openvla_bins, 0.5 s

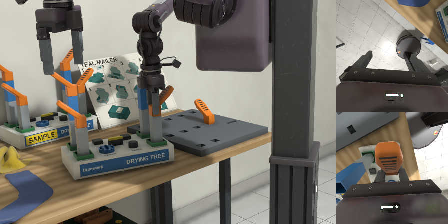R -47 -8 1696, 5 96 26, 39 23 -89, 33. L -225 -105 1121, 5 96 26, 36 -26 90, 110. Base. Camera 616, -4 -96 -26

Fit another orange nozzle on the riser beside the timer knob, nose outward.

127 128 128 128 128 128 112 127 128 128 128 128 128 255 128 128 128
